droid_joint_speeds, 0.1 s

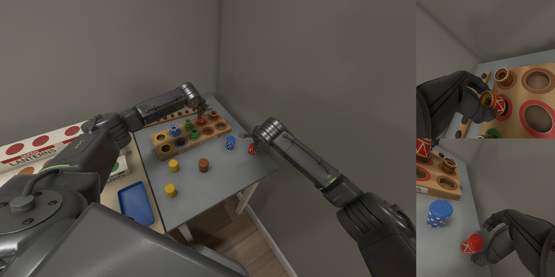R joints 55 15 -69 82 25 -72 56, 590 2 75, 0 0 -100, 99 13 0, 55, tips 12 5 105, 20 73 105, 5 74 105, -8 34 55, -18 33 50. L joints 57 40 -63 73 41 -58 42, 659 282 84, 0 0 -100, -99 -13 0, 31, tips 13 -15 105, 20 -59 105, 5 -59 106, -8 -36 47, -18 -35 43. Torso joints 753. Base. Head 22 51. Camera 126 30 617, 59 24 -78, 37 -93 0

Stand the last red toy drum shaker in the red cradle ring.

[-0.09, -0.04, -0.08, -0.17, -0.09, 0.20, 0.04, 0.43, 0.000, 0.000, 0.000, 0.000, 0.000, 0.000, 0.000, 0.000, 0.000, 0.000, 0.000, 0.000, 0.000, 0.000, 0.000, -0.03, -0.03, -0.08, 0.06, -0.33, -0.02, 0.15, 0.80, 0.000, 0.000, 0.000, 0.000, 0.000, 0.000, 0.000, 0.000, 0.000, 0.000, 0.000, 0.000, 0.000, 0.000, 0.000, 0.000, 0.000, 0.000, 0.00, 0.00, 0.00]
